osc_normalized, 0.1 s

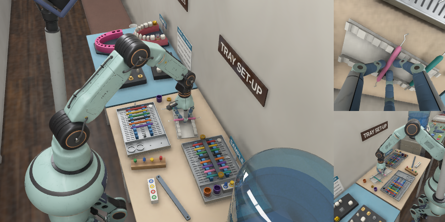R 465 243 27, 1 1 -100, 6 100 1, 21, tips 0 -18 146, 16 9 147, -16 9 147. Base. Camera 212 -934 1168, 10 73 -67, 99 -16 -2

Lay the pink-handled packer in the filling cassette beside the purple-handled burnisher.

[0.000, 0.000, 0.000, 0.000, 0.000, 0.000, 0.73, 0.000, 0.009, 0.003, -0.013, -0.006, 0.000, 0.009, -0.012, 0.000, 0.000, 0.000, 0.000]
